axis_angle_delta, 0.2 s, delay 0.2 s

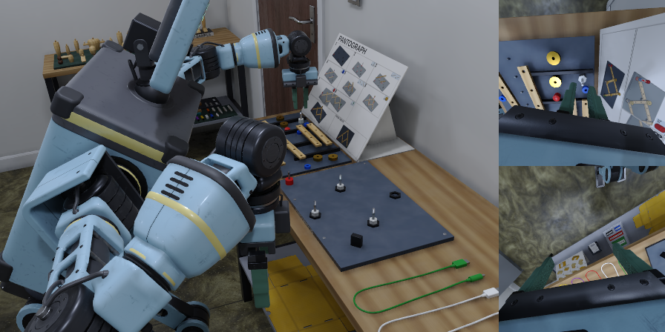R 349 -384 231, 0 -1 -100, 0 100 -1, 110. L 461 648 69, -1 0 -100, 100 5 -1, 22. Base. Camera 386 -996 744, -6 88 -48, 100 3 -8

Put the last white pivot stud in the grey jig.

left position: 0.1 -0.1 -3.3; rotation: 0.13 -0.06 -0.99 1.7
base: 0.0 0.0 0.0
